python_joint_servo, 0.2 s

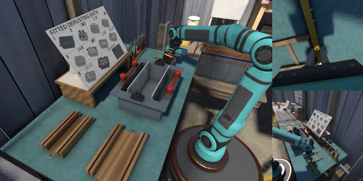R joints 31 -9 116 0 73 -129, 480 -254 13, 0 0 -100, -99 -13 0, 18. Base. Camera 165 759 639, 39 -65 -65, -86 -52 0
arm.servo_j([0.545, -0.157, 2.023, 0.003, 1.278, -2.243])
arm.gripper.move(0.018)
base.move(0.000, 0.000, 0.000)

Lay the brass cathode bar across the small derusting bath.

arm.servo_j([0.546, -0.162, 2.000, 0.003, 1.306, -2.244])
arm.gripper.move(0.000)
